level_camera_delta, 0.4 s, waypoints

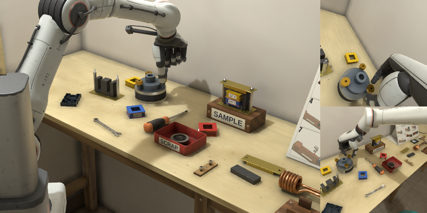R 15 709 1717, 1 100 0, 14 0 99, 17, tips 21 39 176, 22 94 178, 9 61 100, -14 58 90, -31 56 81. Base. Camera 799, 0 43 90, 100 -1 0

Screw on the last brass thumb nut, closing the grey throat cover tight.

R500501500500442501501t500500500i500500500m500501505r500499504l500500502 B500500500
